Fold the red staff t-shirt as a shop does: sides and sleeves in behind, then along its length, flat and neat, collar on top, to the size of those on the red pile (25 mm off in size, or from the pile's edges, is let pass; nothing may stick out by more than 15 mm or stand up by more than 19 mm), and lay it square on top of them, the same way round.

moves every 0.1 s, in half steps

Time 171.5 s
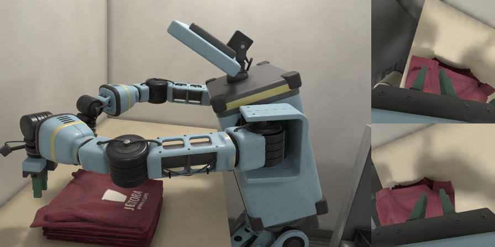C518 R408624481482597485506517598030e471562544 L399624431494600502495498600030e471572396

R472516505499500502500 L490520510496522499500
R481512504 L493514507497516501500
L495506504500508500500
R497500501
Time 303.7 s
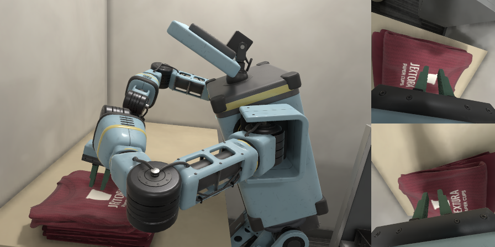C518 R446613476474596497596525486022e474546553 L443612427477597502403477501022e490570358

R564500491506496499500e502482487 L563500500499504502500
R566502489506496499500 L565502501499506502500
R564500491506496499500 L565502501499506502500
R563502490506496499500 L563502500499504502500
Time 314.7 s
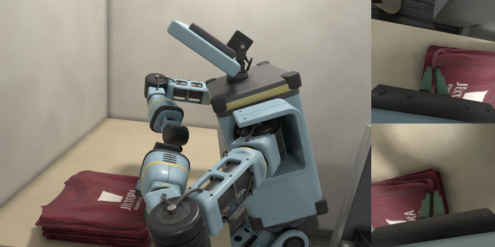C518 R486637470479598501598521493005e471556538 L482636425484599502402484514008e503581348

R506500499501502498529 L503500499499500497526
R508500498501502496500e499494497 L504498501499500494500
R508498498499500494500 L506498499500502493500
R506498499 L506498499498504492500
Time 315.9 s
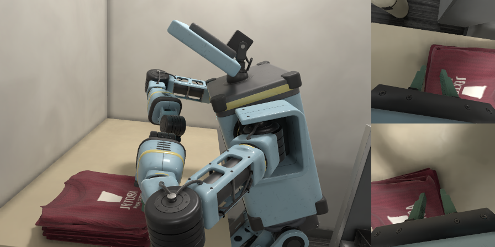C518 R487629470489599501599511492034e472552540 L484628425492600501402492517034e500577349

R488450489499500497500 L488452492
R483456486 L485456490
R487474491 L487474494
L495492497
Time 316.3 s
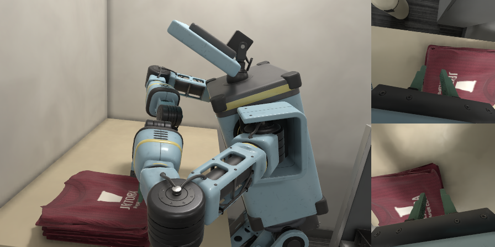C518 R485620468490599500599510492034e472548541 L481620423493600501402493518034e500572348

L500500500
hold
R501502498500500500479 L498502499500500500479
R497516483498498496500 L496516488499506497500
R497532466497496491500 L494532477499512494500
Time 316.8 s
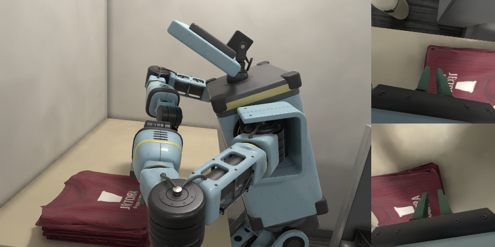C518 R484621466491600500599509493015e472549540 L481621423494600501402494520013e501573347

R495540458496494488500 L494540469497514493500
R494540459495496489500 L493540471499512494500
R497546476496498495500 L495546482499508497500
R500550490 L498550496
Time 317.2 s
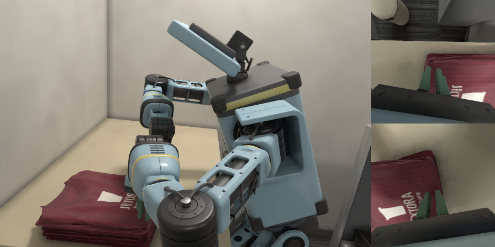C518 R484629459498600497600502495013e471557534 L480629417498600500404498527013e506576344

R501546498 L500546500
R500540500 L500538500e501510503
R499522502 L500520500
R499506502 L500504500
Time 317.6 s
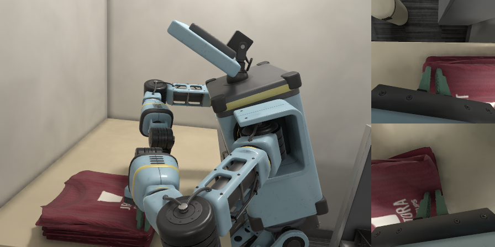C518 R484638458498600496600502496013e471562533 L480637417498600500404498528013e506578344

R499494502 L500490500
R499478502 L500476500
R499458502 L500458500
R501446506 L501450506
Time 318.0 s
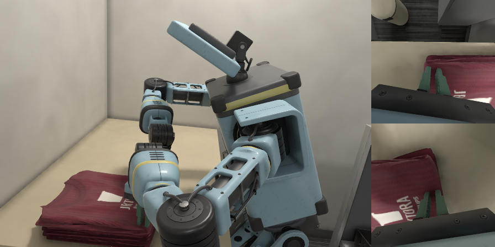C518 R484635458498600497600502496013e471559534 L479634417498600500404498528013e506576344

R503462534e502470533 L506464533
R505492559e501484559 L510492560
R503522548e501506542 L506522548
R501544520e499524512 L501544520
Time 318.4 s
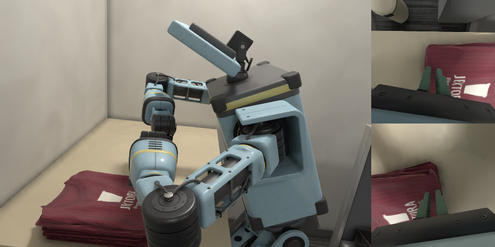C518 R484630467498600496600502496013e472556543 L481630426498600500404498528013e499577350

R501548498 L500546500
R501540496 L501538496
R500524500 L501522498
R499506502 L499506502
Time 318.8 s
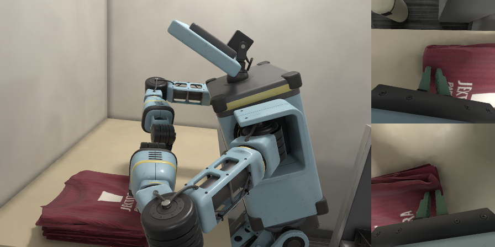C518 R484638467498600497600502496013e471561542 L481637426498600500404498528013e499581351

R500494500 L498492499
R500478500 L498478499
R500458500 L500458500
R500448507 L500448507
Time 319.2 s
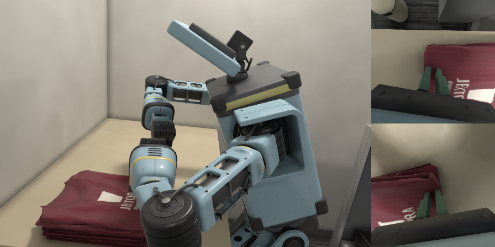C518 R484633467498600497600502496013e471558542 L481632426498600500404498528013e499579351

R502464536 L504464537e464486531
R500490560 L506492562e447502553
R499524550 L505522549
R499544519 L501542520
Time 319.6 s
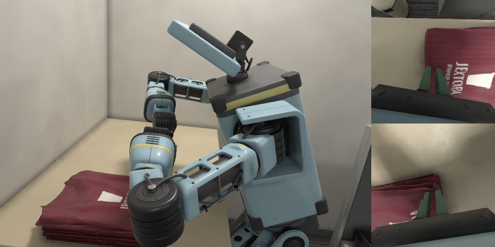C518 R484631477498600496600502495013e473556552 L482630435498600500404498528013e491579358

R501546498 L500548500
R501538496e498516492 L501538496
R500524500 L501522498
R499508502 L499506502
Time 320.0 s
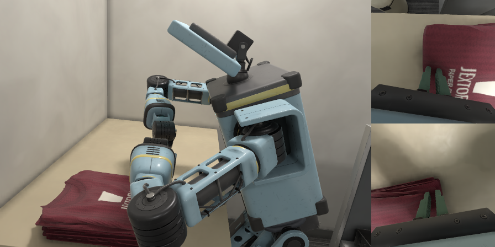C518 R485638476498600497600502496013e472560551 L482637435498600500404498528013e492583358

R499494502 L498490499
R499478502 L498474499
R500458500 L500458500
R500448500 L502450501
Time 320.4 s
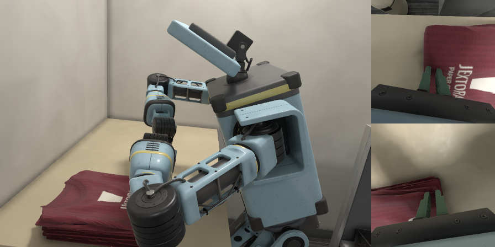C518 R485633476498600496600502496013e472557551 L482632435498600500404498528013e492581358

R500464500 L502464501
hold
hold
hold
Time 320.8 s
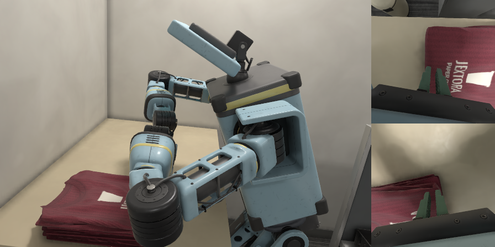C518 R485629476498600497600502496013e473555552 L482628435498600500404498528013e491579359

hold
R501492506500494500497 L500500500499504497509
R500484510500486500500 L499498502499508497500
R500474517499480502500 L499498504500514500500
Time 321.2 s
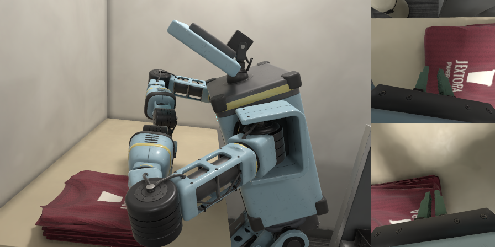C518 R485627477498600496600502500009e473554553 L482628435499600500405499531022e491579359

R500468522499474502500 L501498506500518500500
R499462526499468504500 L503498507498520499500
R498460528499464504500 L502498508499522497500e491488506
R499462526499464502500 L502498508501524498500
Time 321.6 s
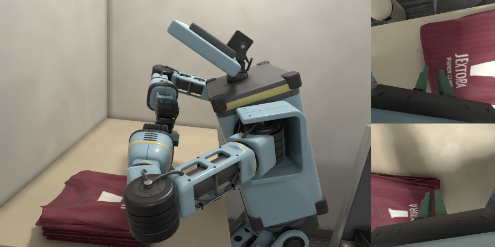C518 R484618483496600494596505526009e475549560 L482627437500600500412500547022e489578360

R499464523499466502500 L502498508500524500500
R500468522499466504500e514478529 L502500508500524500500
R498470520499464504500e515478525 L502500508500522500500
R496470519499464504500 L502500508500522500500
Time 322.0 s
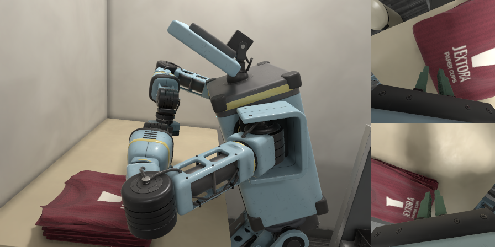C518 R484611488495600492586508551009e478545567 L482627439500600500421500561022e488577362

R496472519499464504500 L500502510500524500500
R498472518501464506500 L500500510500524500500
R498472518501464506500 L500500510500524500500
R498474518499466504500 L502500508500524500500
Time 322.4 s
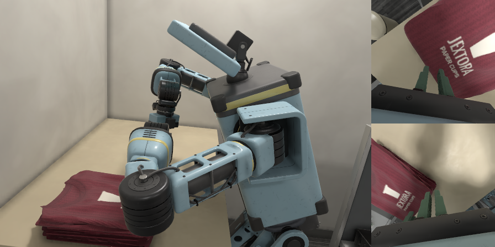C518 R483605492494599490569511571009e481543573 L483627441500600500433500575022e486577364

R496474517499466504500 L502500511500524500500
R497476515501464503500 L502500511500524500500
R495476514502464504500 L500502510500522500500
R494478513501464506500 L500502510500522500500
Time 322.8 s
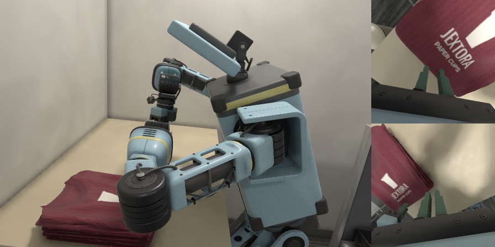C518 R482599495493599489547513587009e484542578 L483627443500600500447500585022e485577366

R497480512499464504500e512496521 L502502511500524500500
R497482512499464504500e514492519 L504500512500524500500
R495482511499466504500e510496517 L502500511500522500500
R494484508499468504500 L500502510500522500500
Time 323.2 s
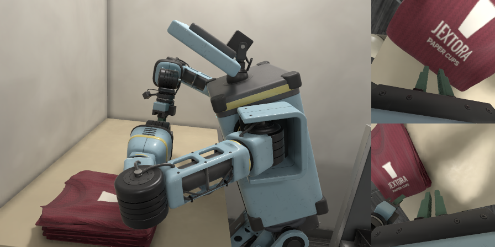C518 R481596497494599486523515596009e487541582 L483628445500600500463500593022e483577368

R495488507499472504500 L500504510500520500500
R497490505501478503500 L502500508499514502500
R498496503502484501500 L501500506500510500500
R497498501500492500500 L501500503500506500500
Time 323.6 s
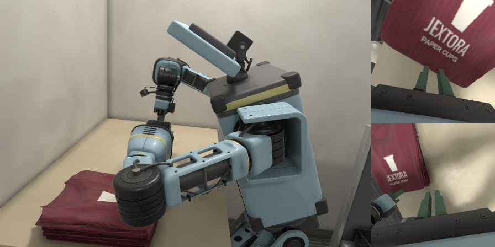C518 R481594498494599485508515599009e487542583 L483628447500600500473500596022e482578370

hold
R500500500
hold
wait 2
L500524500
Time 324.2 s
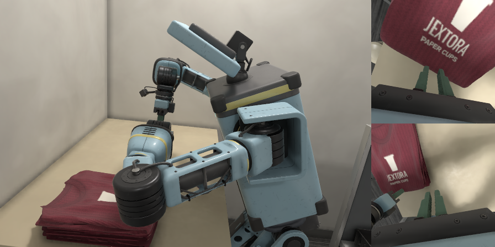C518 R481594498494599485507516598009e488542584 L483628447500600500473500596022e482578370

L500546500
L500550500
L500538500e506512499
L500520500
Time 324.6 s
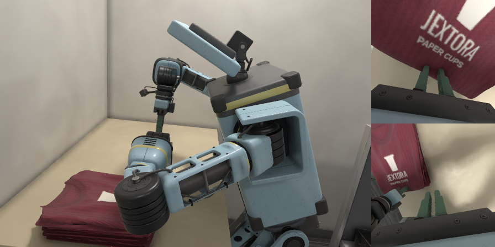C518 R481594498494599485507516598009e488542584 L484637447500600500473500596022e483582370

L500504500
L500488500
L500476500
L500480500
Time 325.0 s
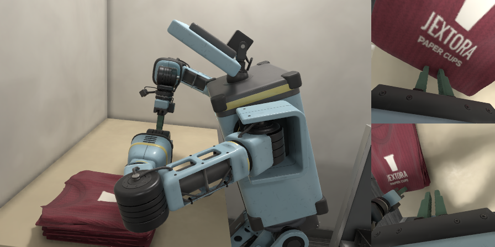C518 R481594498494599485507516598009e488542584 L484634447500600500473500596022e483581370

hold
hold
hold
L500486500500500500488
L498472499
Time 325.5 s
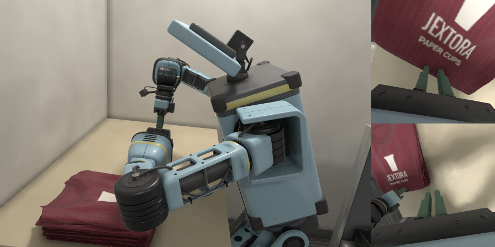C518 R481594498494599485507516598009e488542584 L484633447500600500473500596015e483580370

L497458498
L495452494500502500500
L489448488500504500500
L480448479500506500500
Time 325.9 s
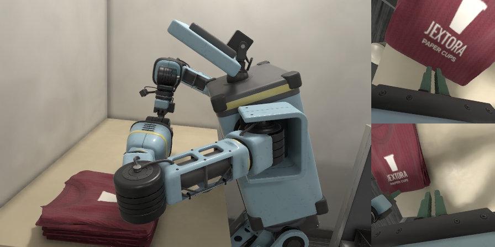C518 R481594498494599485507516598009e488542584 L483625446500600500474500596009e482575369

L473452469500508500500
L466456462500508500500
L458458455500508500500
L453460448500508500500
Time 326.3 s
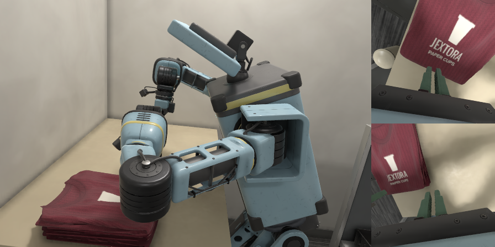C518 R481594498494599485507516598009e488542584 L475613438500600500480500598009e486569362

L449464443500508500500
L446464441500508500500
L445468443498506499500
L444468444500506500500e519478479
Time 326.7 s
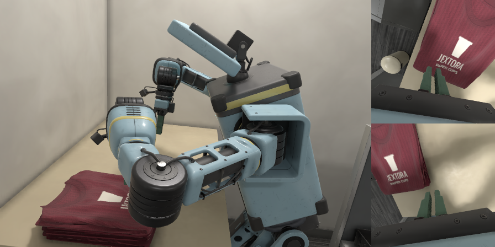C518 R481594498494599485507516598009e488542584 L464606425500600500485500599009e492565355

L444472447500508500500
L446472448499508502500
L448476455499508502500
L446474458499506502500
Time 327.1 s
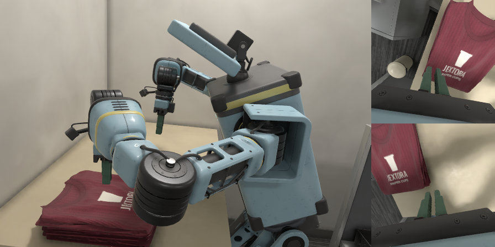C518 R481594498494599485508516598009e488542584 L452600415500600500491500600009e494562352

L445476460500506500500
L445478460500508500500
L442478460499508502500
L439478461499506502500
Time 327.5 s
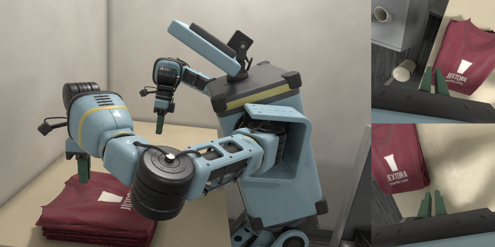C518 R481594498494599485507516598009e488542584 L442595407500600501496499600009e493560354

L437480461500506500500e487480515
L438484463500508500500e486470517
L442484465499506502500e484474520
L448488469499506502500e483484522
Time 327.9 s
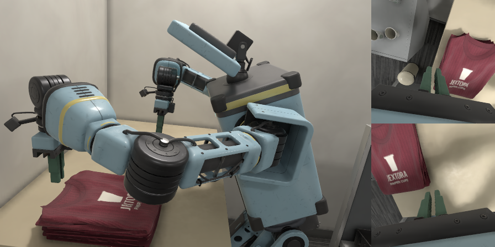C518 R481594498494599485508516598009e488542584 L427591398500600500501500600009e490555358

L460490477
L470496484
L484498491499502502500
hold
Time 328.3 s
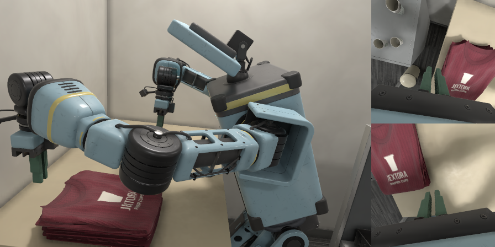C518 R481594498494599485507516598009e488542584 L420590394500600500504500600009e487553361

L500500500500500500500
hold
hold
hold
hold
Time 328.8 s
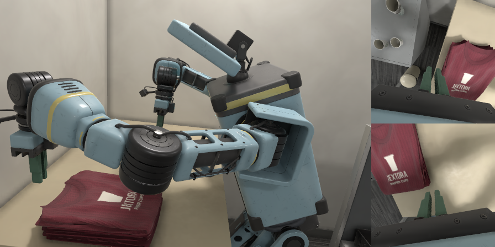C518 R481594498494599485507516598009e488542584 L420590394500600500504500600009e487553361

R486500500499500502540 L497502505502502501540
R470500498497500501540 L493506510503504499540
R451502498497500501540 L488510518504506501540
R436502497496500502540 L484514523507508500540
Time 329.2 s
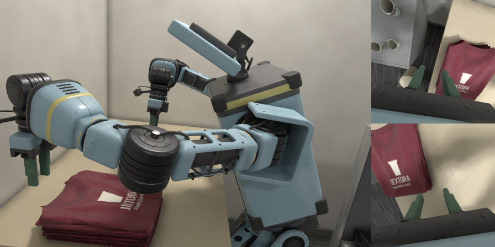C518 R473594498493598483507517598054e487543584 L418591397500600503507497600047e486554362

R427504496494500501540 L481516524509508501540
R423506496494500501529 L480518525511510502536
R421508495494498501500e489512488 L481520528511510502500
R422510493494500501500e489508485 L482522526509510501500
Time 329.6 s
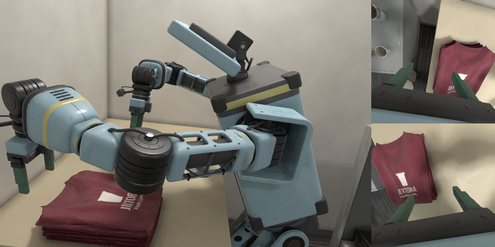C518 R456596497493597479507522597090e485547582 L414595402499599510514490598090e483557366

R427512493493500503500 L483522525509510501500
R432514492493500503500 L485522526511510502500
R435518492494500501500 L486528524512510501500
R437516493494500501500 L485526521511510502500
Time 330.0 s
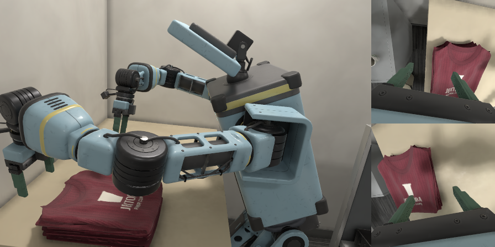C518 R443598495493597475507526596090e482551578 L411600407500599517521483596090e481560369

R441518491493500503500 L488528521509510501500
R445520492493500503500 L490528522509510501500
R448522491494500501500 L490528522511510502500
R450522492494500501500 L489528519511510502500
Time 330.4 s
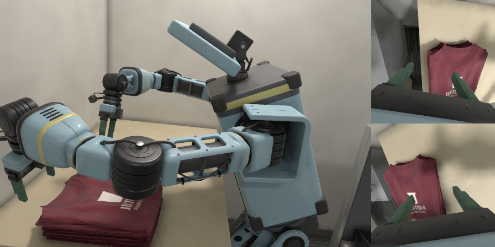C518 R431603493492595471506530595090e479555573 L409606412500597524528477593090e480563371

R452526489493500503500 L491528516509510501500
R456526489493500503500 L495530518509510501500
R459528489494500501500 L496532517510510500500
R462526488494500501500 L496532517510510500500
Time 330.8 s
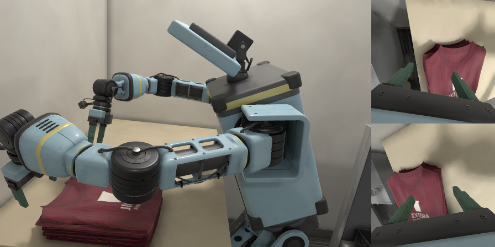C518 R420609491491594466506535594090e477559568 L407613416502595532536470588090e479567373

R466528489493500503500 L497532515509508501500
R468528490492500502500 L498532513508508503500
R472530488493500500500 L499534512
R475532487494500501500 L500538510
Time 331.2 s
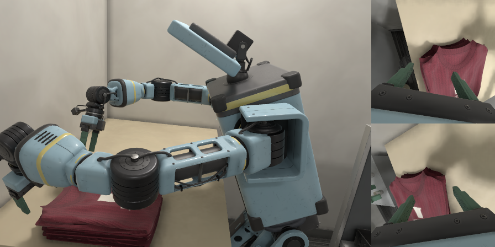C518 R414615488491592461506540592090e475564563 L407620419503593536541466585090e479572375

R477540487 L500542510
R480548486 L500542510
R483556486 L500542507
R486560488 L501540506
